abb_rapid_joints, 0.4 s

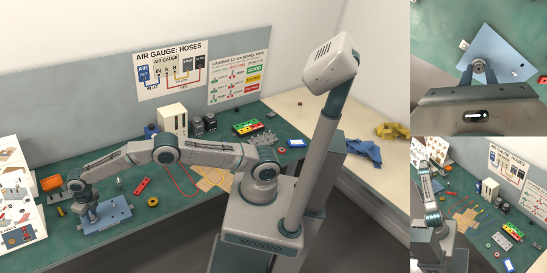R joints -20 69 1 48 -2 63 26, 712 244 857, 0 0 -100, -9 -100 0, 28. Torso joints 560. Base. Camera 102 859 1908, 17 -76 -63, -97 -24 3
MoveAbsJ [-20.0,69.4,1.4,48.1,-1.7,62.8,26.1], vmax, fine, tool0;
g_MoveTo 28.1;
Set_torso [560.1];
Set_base [0.0,0.0,0.0];

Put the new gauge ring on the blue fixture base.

MoveAbsJ [-20.0,69.4,1.4,48.2,-1.7,62.6,26.1], vmax, fine, tool0;
g_MoveTo 41.1;
Set_base [0.2,0.0,0.0];
